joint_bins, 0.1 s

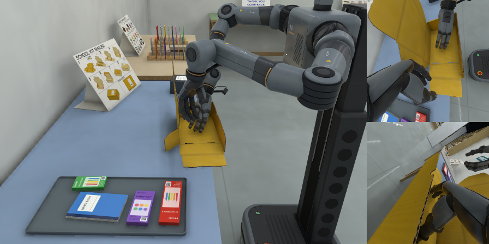R joints 83 50 -120 100 -43 -3 98, 495 -2 867, 38 3 -93, 1 100 4, 96, tips 17 -14 121, 29 107 123, 6 107 125, -18 107 121. L joints 38 71 -34 118 82 -86 -2, 502 259 1024, -27 32 -91, -58 70 42, 29, tips 20 -25 124, 26 -72 125, 6 -69 125, -15 -69 121. Torso joints 713. Base. Camera 547 1212 1470, 1 -90 -44, -100 -1 0

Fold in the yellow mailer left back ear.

128 128 128 128 128 128 128 237 128 128 128 128 128 128 128 128 128 128 128 128 128 128 128 128 128 128 128 13 130 122 124 128 126 128 128 129 128 128 129 127 128 128 128 128
